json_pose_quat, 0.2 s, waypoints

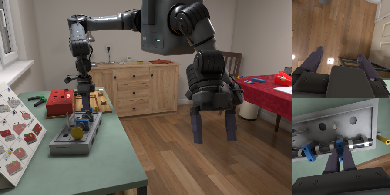R 413 -68 129, 0 0 -100, -44 -90 0, 15. L 221 595 228, 16 41 -90, 98 -19 9, 94. Base. Camera 634 980 511, -45 -84 -31, -88 47 1
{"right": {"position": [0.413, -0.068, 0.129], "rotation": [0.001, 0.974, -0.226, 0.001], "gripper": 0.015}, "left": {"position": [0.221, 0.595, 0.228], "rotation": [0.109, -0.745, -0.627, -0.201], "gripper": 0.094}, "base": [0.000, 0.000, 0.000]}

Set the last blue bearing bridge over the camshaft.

{"right": {"position": [0.413, -0.069, 0.122], "rotation": [0.003, 0.974, -0.226, 0.000], "gripper": 0.009}, "left": {"position": [0.221, 0.595, 0.227]}}
